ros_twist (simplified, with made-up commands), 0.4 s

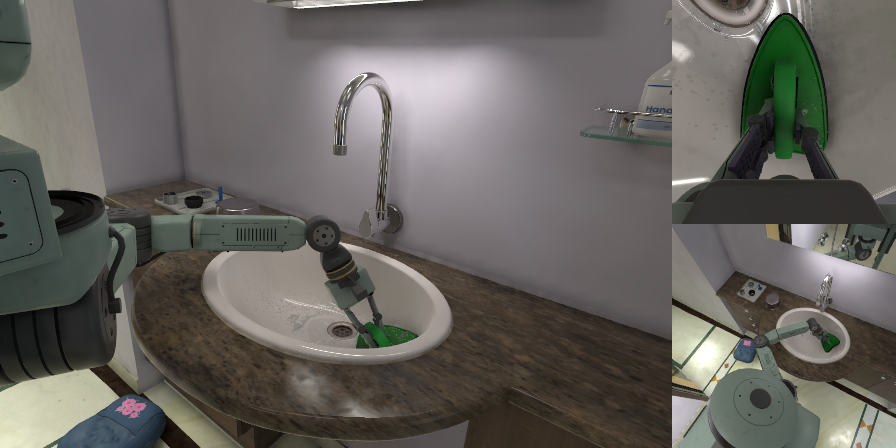R 761 -38 742, 19 -46 -86, 81 -43 41, 19. Base. Camera 138 -419 1269, 73 58 -36, 63 -77 4

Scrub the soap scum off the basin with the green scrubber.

twist: {linear: {x: 0.070, y: 0.072, z: 0.004}, angular: {x: -0.08, y: -0.22, z: 0.47}}
gripper: {position: 0.001}
cmd_vel: {linear: {x: 0.000, y: 0.000}, angular: {z: 0.000}}
